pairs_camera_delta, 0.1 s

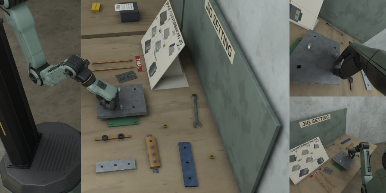R -161 44 1604, 1 72 70, 98 15 -16, 7, tips 20 38 149, 21 75 151, 8 53 89, -13 49 79. Base. Camera 1223, 0 -72 -70

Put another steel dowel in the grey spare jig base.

position x=+1 y=-2 z=-4 grip=+1 thumb thumb_x=+0 thumb_y=+0 thumb_z=+0 index index_x=+0 index_y=+0 index_z=+0 middle middle_x=+0 middle_y=+0 middle_z=+1 ring ring_x=+0 ring_y=+0 ring_z=+1
